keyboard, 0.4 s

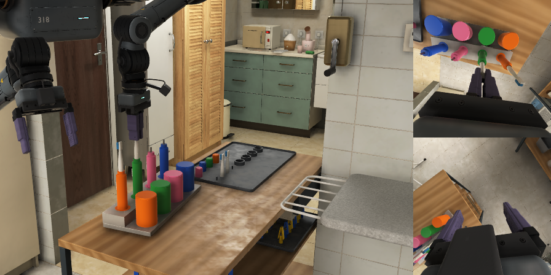R -338 325 1016, 25 89 -38, -80 -3 -60, 94. L -193 388 1302, 0 100 0, -37 0 -93, 10. Camera 619, 0 29 96, 100 -1 0

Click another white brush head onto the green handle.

L> f7 x10
